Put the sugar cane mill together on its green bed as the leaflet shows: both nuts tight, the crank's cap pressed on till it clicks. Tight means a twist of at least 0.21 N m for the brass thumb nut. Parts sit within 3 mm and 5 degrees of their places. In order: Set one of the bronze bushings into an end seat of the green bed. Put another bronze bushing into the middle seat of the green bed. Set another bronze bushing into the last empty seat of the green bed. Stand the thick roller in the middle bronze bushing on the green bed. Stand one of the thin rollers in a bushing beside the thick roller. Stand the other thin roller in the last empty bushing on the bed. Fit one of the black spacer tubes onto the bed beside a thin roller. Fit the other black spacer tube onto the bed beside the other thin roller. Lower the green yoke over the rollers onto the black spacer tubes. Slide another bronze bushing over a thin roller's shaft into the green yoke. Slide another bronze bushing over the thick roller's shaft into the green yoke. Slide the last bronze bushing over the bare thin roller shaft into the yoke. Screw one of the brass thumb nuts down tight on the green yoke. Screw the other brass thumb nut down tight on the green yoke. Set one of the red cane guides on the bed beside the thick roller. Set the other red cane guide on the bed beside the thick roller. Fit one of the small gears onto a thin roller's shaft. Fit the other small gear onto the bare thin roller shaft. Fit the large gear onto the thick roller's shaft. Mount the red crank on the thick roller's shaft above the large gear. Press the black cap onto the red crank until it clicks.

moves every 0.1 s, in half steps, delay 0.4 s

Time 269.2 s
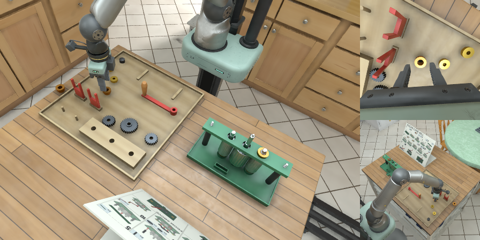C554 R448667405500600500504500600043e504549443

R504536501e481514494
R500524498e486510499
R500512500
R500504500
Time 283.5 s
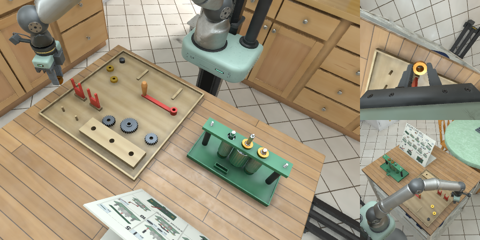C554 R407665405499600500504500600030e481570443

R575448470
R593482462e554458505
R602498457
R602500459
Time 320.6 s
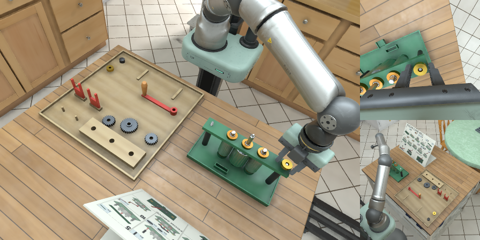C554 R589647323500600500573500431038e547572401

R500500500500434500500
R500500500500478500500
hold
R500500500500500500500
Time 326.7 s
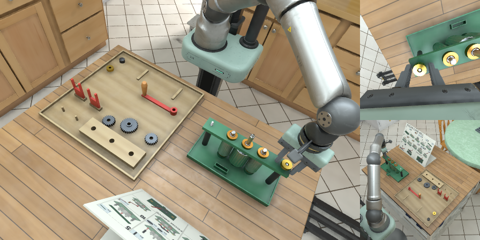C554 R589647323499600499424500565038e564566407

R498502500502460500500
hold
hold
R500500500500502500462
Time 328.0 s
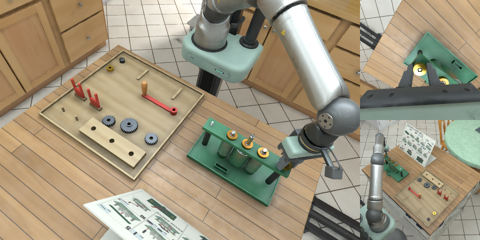C554 R589647323500600500402500481029e558567405

R498498500500562500500
R498498500500562500500
R498498500500562500500
R498498500500562500500
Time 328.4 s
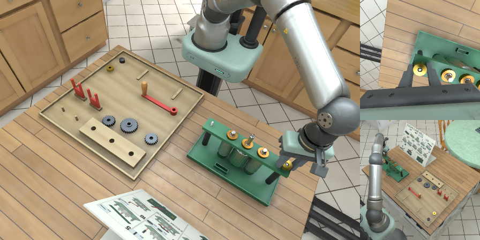C554 R589647323500600500403500523029e561566406

R498498500500562500500
R498498500500562500500
R498498500500562500500
R498498500500562500500
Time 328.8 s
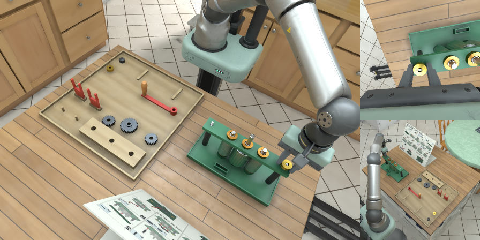C554 R589647323500600500425500566029e564566407

R498498500500562500500
R498498500500564500500
R502500500500482500500
R502500500
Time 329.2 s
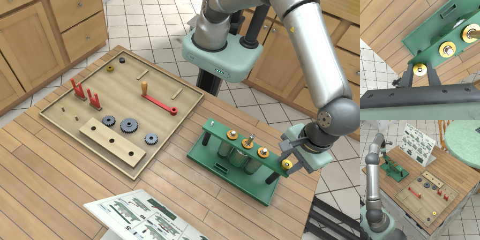C554 R589648323500600500462500593029e567566408

hold
hold
hold
R502500500500542500500
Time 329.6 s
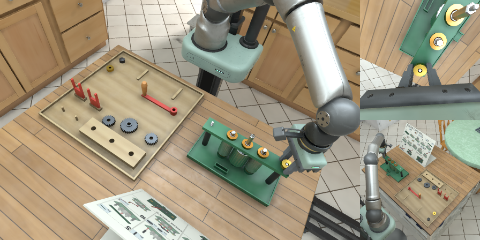C554 R589647323500600500485500599028e568566408

R502500500500580500500
R502500500500560500500
hold
hold
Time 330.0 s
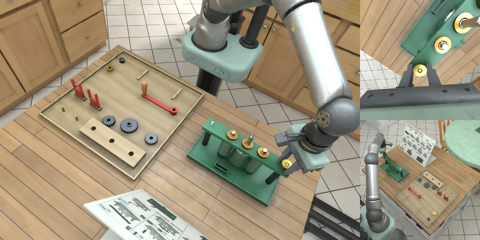C554 R589647323500600500482500598028e568566408

hold
R500500500500504500512
hold
R500500500500502500500
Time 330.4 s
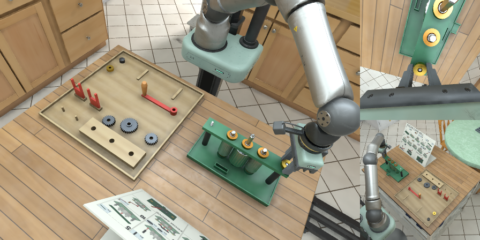C554 R589647323500600500515500599028e570566408

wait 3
R488476508500494500500
R473452521500486500500
R449444539500476500500
R432450552500468500500
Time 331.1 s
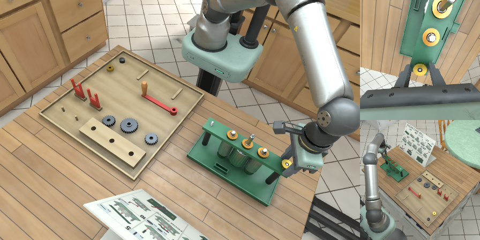C554 R589647323500600500516500599040e570566408

R423454560500466500500
R422456562500466500500
R422462562502464500500
R420468561502464500500
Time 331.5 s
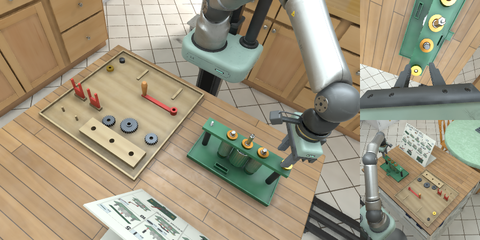C554 R583639328500600500506500600040e566559414

R420482563500464500500
R418494565500462500500
R418498565502462500500
R418500563502464500500
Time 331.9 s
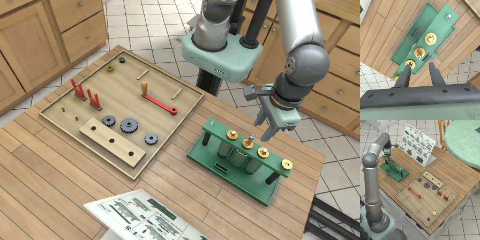C554 R566630341500600500479500598040e556545428

R418500563502464500500
R418500565502462500500
R418500565500462500500
R418500565500464500500
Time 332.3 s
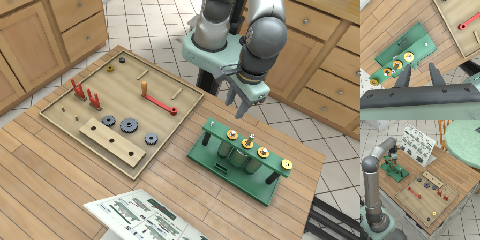C554 R548628356500600500452500588040e549538441

R418500565500464502500
R418502563500462502500
R420510563502462500500
R420522563502464500500
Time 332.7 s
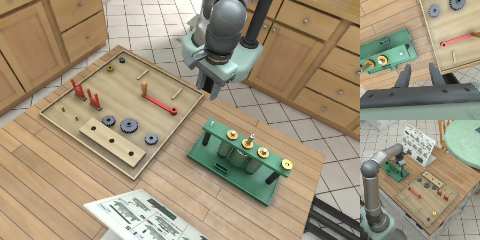C554 R530628370500600500429501571040e544533452

R420534561502466500500
R422540562500464500500
R423544560500464500500
R423546560500466502500
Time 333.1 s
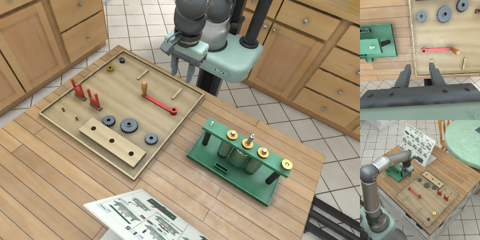C554 R512629384500600500412500548040e541531460

R423546560500466502500
R422544562500464500500
R422544562502464500500
R423544560502464502500
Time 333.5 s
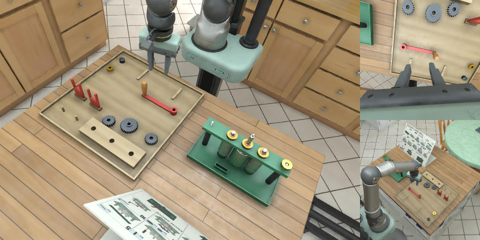C554 R494637398501600500403501522040e537531462

R423544560500464502500
R423544560500466500500
R423544560500466500500
R425544560500464502500
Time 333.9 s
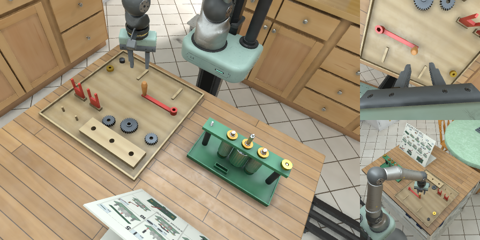C554 R477647412501600500400501496040e530533459

R427544557500466502500
R437544551500470500500
R456542534500480500500
R476536520500490502500
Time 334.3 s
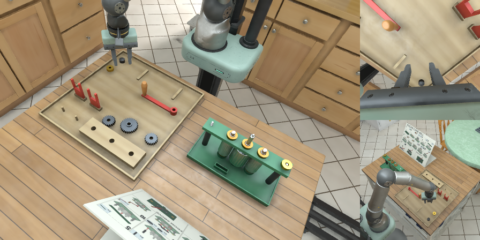C554 R460657425501600500405501469040e517537458

R489520506
R498506502
hold
hold
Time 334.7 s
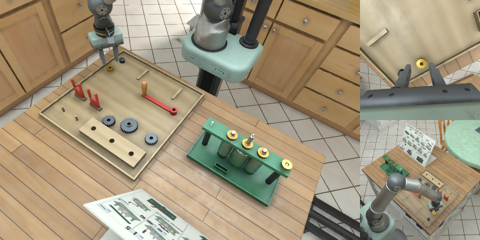C554 R447667436501600500414501450040e504543458

R500522502
R500544502
R500542500
R500526500
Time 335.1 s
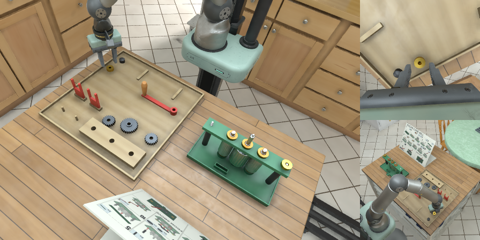C554 R445670437500600500414500448040e502544458

R500512500
hold
hold
R500500500
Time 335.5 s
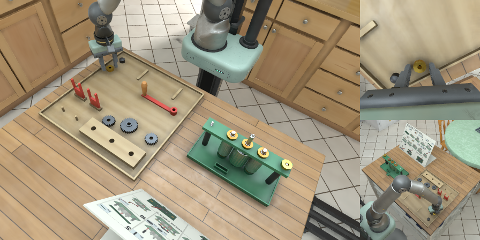C554 R445676437500600500414500448040e498547457

R500500500502500500460
hold
hold
hold
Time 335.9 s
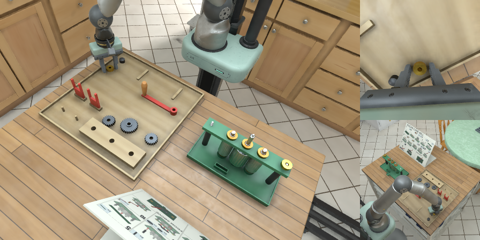C554 R445678437500600500414500448040e497548456

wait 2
R507472493500496500500
R517442485500490500500
R534424472500478500500
R547420458500468498500
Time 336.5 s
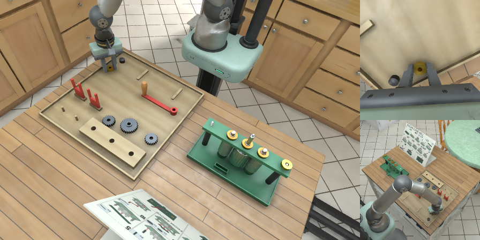C554 R445678437500600501414500448029e497548456

R554418454500466498500
R555420452500466500500
R555422452500464500500
R557426450500464498500
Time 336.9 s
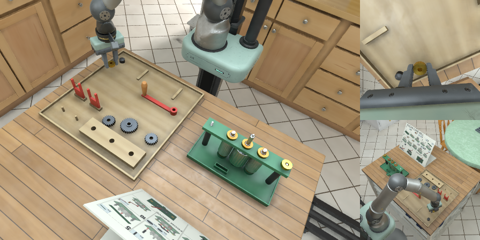C554 R449668433499600500419500441029e505542458

R564442444500460498500
R572464437498454498500
R577484432498450500500
R579496430500448500500
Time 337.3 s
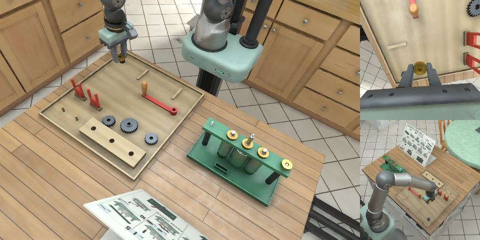C554 R461650423499600500438500421029e520535463

R582500429500448500500
R582500429500448498500
R582500429500448498500
R582500429498448500500
